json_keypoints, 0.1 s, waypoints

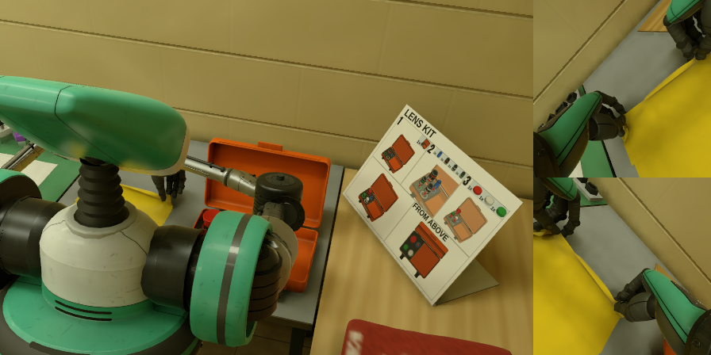R 563 120 33, -4 -1 -100, 98 20 -4, 0, tips 16 40 125, 22 51 126, 4 46 125, -12 47 122, -27 49 110. L 563 313 33, -5 0 -100, -97 22 5, 0, tips 18 -61 117, 22 -71 125, 5 -37 120, -12 -54 121, -28 -56 109. Base. Camera -478 -336 950, 78 14 -60, 21 -98 5
{"right": {"points": [567.9, 121.6, 153.1, 553.0, 118.2, 33.7, 572.5, 122.2, 32.8], "thumb": [15.7, 40.2, 124.7], "index": [21.6, 50.6, 125.7], "middle": [3.8, 46.4, 125.1], "ring": [-12.2, 47.2, 121.9], "little": [-27.2, 48.7, 109.6]}, "left": {"points": [569.5, 312.9, 152.9, 553.4, 315.3, 33.6, 572.9, 310.9, 32.6], "thumb": [17.9, -60.5, 117.3], "index": [22.0, -71.3, 124.7], "middle": [5.0, -37.2, 120.0], "ring": [-12.4, -53.8, 121.4], "little": [-28.0, -55.8, 109.2]}, "base": [0.0, 0.0, 0.000]}

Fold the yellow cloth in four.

{"right": {"points": [579.2, 121.8, 145.2, 565.1, 118.8, 25.6, 584.7, 122.8, 24.9], "thumb": [17.2, 56.2, 115.7], "index": [20.2, 45.5, 122.2], "middle": [4.5, 51.0, 123.6], "ring": [-13.2, 56.2, 122.4], "little": [-28.7, 57.7, 110.1]}, "left": {"points": [580.7, 313.3, 145.0, 565.6, 315.9, 25.5, 585.1, 311.5, 24.6], "thumb": [16.9, -55.0, 116.8], "index": [20.5, -60.8, 122.7], "middle": [4.0, -51.2, 124.0], "ring": [-12.4, -60.3, 121.9], "little": [-28.0, -62.3, 109.2]}, "base": [-0.7, -0.2, -0.001]}
